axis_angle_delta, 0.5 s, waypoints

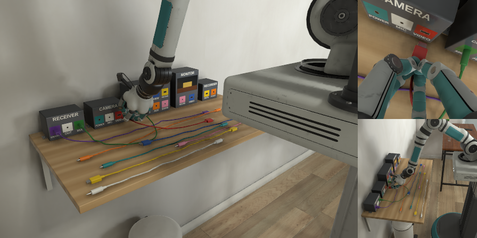R 669 143 973, 68 6 -73, -36 -84 -40, 4, tips 0 -7 146, 0 2 144, 7 10 146, -3 11 145, -9 -4 145. Base. Camera -161 588 1336, 71 -59 -38, -63 -77 1

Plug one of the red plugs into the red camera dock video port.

position: 0.6 0.0 -0.2; rotation: 0.93 -0.30 -0.23 2.3; gripper: 4.9; thumb: 0.0 3.6 -3.4; index: -4.2 1.2 -5.3; middle: -2.7 -3.8 -5.4; ring: 2.3 -3.9 -5.1; little: 4.3 1.5 -5.2
base: 0.0 0.0 0.0
